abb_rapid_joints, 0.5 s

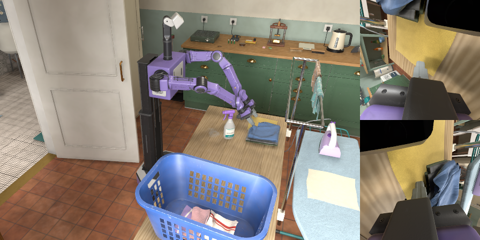R joints 92 -17 29 45 -81 -38 3, 705 26 832, 66 0 -75, 75 0 66, 0. L joints 104 4 20 70 -111 -21 20, 708 160 831, 66 0 -75, -75 0 -66, 0. Torso joints 770. Base. Camera 845 -1914 2032, -29 80 -53, 94 34 -1
T_ROB_R: MoveAbsJ [91.8,-16.7,29.4,44.5,-81.3,-37.9,2.7], vmax, fine, tool0;
T_ROB_R: g_MoveTo 0.0;
T_ROB_L: MoveAbsJ [104.2,3.8,20.3,70.3,-110.8,-21.4,20.1], vmax, fine, tool0;
T_ROB_L: g_MoveTo 0.0;
Set_torso [770.0];
Set_base [0.0,0.0,0.0];

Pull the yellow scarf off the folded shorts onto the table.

T_ROB_R: MoveAbsJ [86.3,-18.1,28.6,37.3,-81.3,-37.1,0.0], vmax, fine, tool0;
T_ROB_L: MoveAbsJ [100.2,3.5,20.7,66.1,-114.2,-21.0,22.0], vmax, fine, tool0;
Set_base [0.1,0.0,0.0];
